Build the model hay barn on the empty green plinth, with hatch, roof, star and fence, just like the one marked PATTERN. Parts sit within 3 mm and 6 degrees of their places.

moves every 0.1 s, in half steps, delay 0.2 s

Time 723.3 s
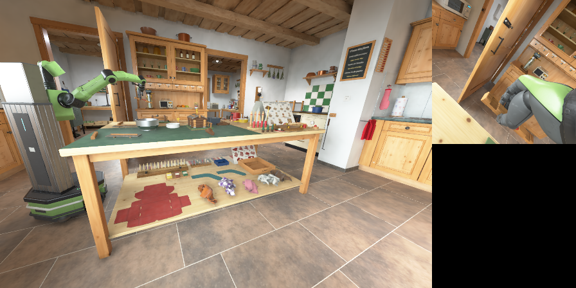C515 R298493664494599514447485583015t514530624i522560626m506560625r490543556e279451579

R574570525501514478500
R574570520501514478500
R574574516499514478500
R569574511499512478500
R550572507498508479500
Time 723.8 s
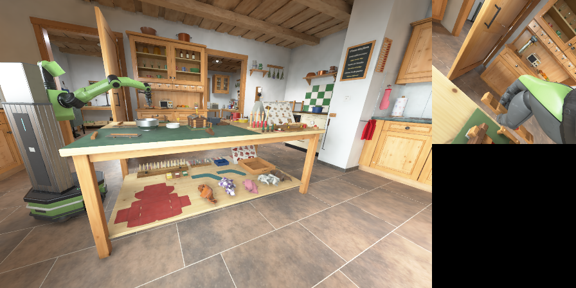C515 R317512671513598515456492590015t514530624i522560626m506560625r490543556e282460587

R531564503500504485500
R514550502500502491500
R504534500500502496500
R499516502
hold
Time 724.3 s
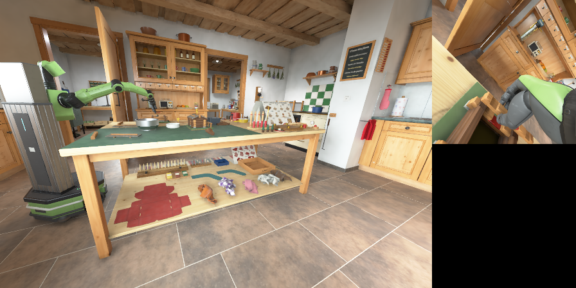C515 R328528672527596513460499592015t514530624i522560626m506560625r490543556e284466589

hold
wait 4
Rt502519494i500490497
hold
hold
R495506502498500499500
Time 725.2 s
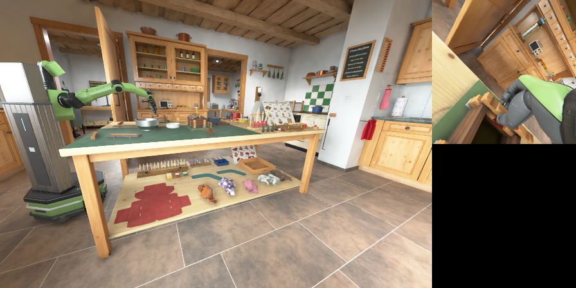C515 R328529672527595513461499592015t514530624i524560626m506560625r490543556e284466589

R492512503
R494510504
hold
hold
hold
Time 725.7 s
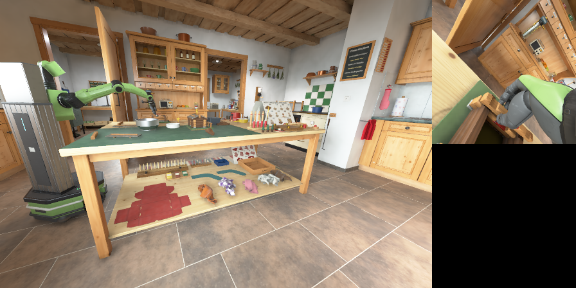C515 R327531672527595512461500592015t514530624i524559626m506560625r490543556e283466590

hold
Rt503519494
hold
R498498499
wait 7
R500502500499502502500
R502502501497504501500
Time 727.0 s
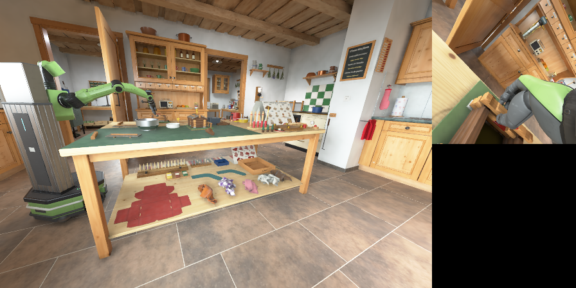C515 R326531672527596512461500592015t515530624i524560626m506560625r490543556e283466590

R502506501
R499508502
R500510500
R500508500499500497500t504519494i497490496
R499506502
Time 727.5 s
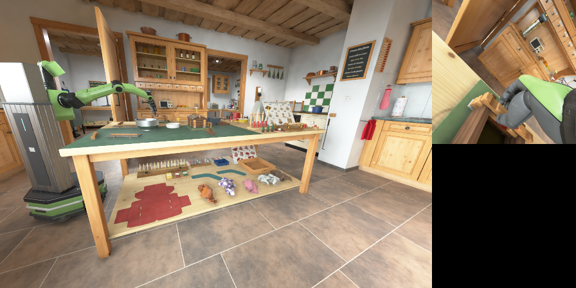C515 R327532672527596510462501593015t515530624i524560626m506560625r490543556e283467591

R499502502
hold
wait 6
R502500501498500499500
R501500503495498498500
R500502504495498498500t502519494m500492497
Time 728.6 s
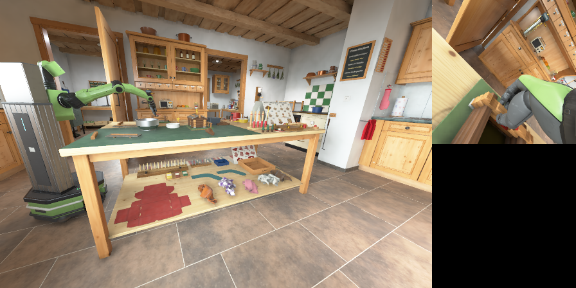C515 R327533672528596510462501593015t515530624i523560625m506560624r490543556e283467591

R500500504495498498500
hold
hold
hold
R500502500502500501500
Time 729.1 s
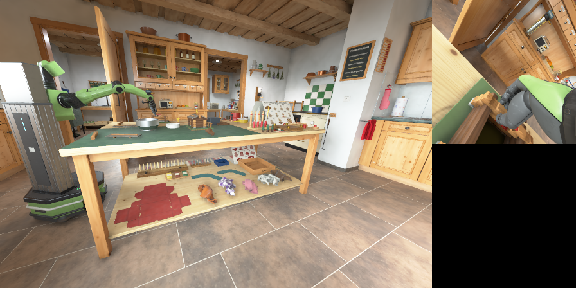C515 R327533673529595507461506592015t515530624i523560625m507560625r490543556e282468594

hold
hold
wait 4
Rt500510498i500495499m500496499
Rt501500500i500499500m500499500
Rt500499500i500502500m500502500
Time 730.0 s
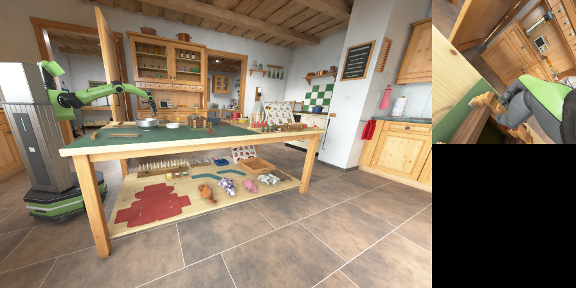C515 R327533673529595507461505592015t515530624i523560625m507560625r490543556e282468593

R500502500t500498500i499503500m500503500
Rt500497500i500504500m500504500
Rt500493500i500508500m500508500r500499502
Rt500496499r500499505
Rm500505500r500498508
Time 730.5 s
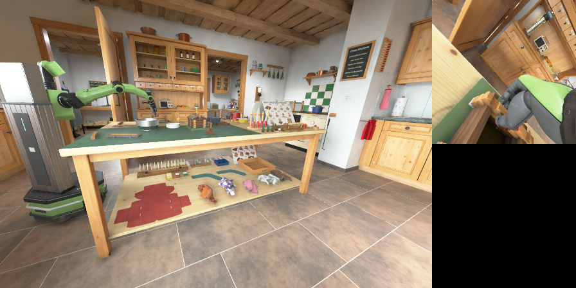C515 R327534673529595507461505592023t515526625i523564626m507564625r490543556e282468593

Ri501502500
Rr500499505
R500492500
R501482503
R501468503
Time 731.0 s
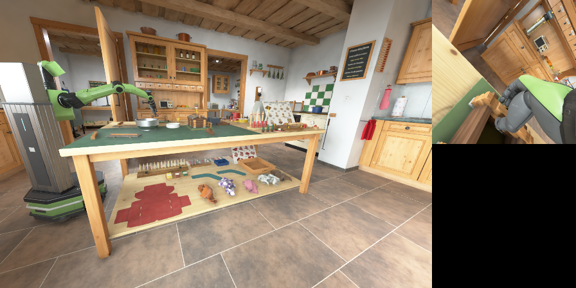C515 R327533673529595507461505592032t515523624i524570626m507570625r490540565e282468593

R501452503499500502500
R502446501501500503500
R500454500501500503500
R498472499
R500488500
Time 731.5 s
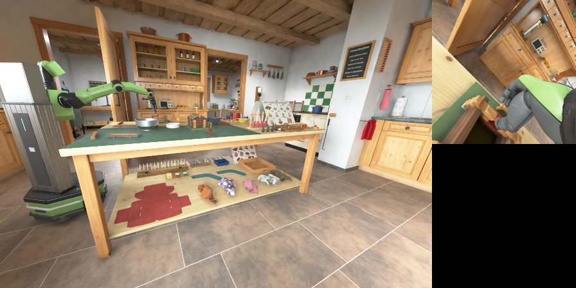C515 R327522673527596508461504592032t515523624i524570626m507570625r490540566e281465594

R500498500
hold
hold
R494496499500502504500t500491501i500509500m499510501
R488490501500506509500
R479484502501510513500t500493500m500507500
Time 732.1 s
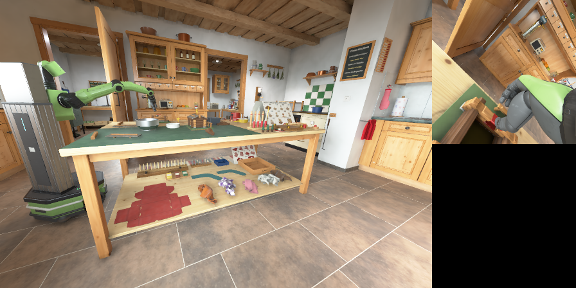C515 R327521673527596508461504592033t515523624i524571626m507570625r490540566e280465594

R471480502498512519500
R464472501498516523500
R460468502498520528500
R456466500498522530500
R456464500497522531500
